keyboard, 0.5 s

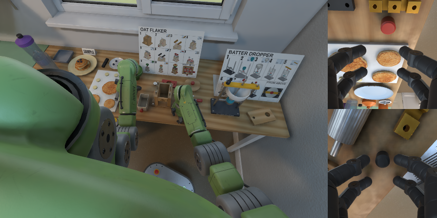R 91 803 372, 0 100 0, 46 0 -89, 32, tips 19 -24 147, 18 24 147, -18 24 147, -18 -24 146. L -251 710 470, -37 93 5, -13 0 -99, 46, tips 18 31 146, 18 -31 146, -18 -31 146, -18 31 146. Base. Head 27 62. Camera 1566, 0 88 47, 100 0 0

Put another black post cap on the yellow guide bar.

R> x32 thumb 0 13 0 index 0 -13 -1 middle 0 -13 0 ring 0 11 -1 L> x1
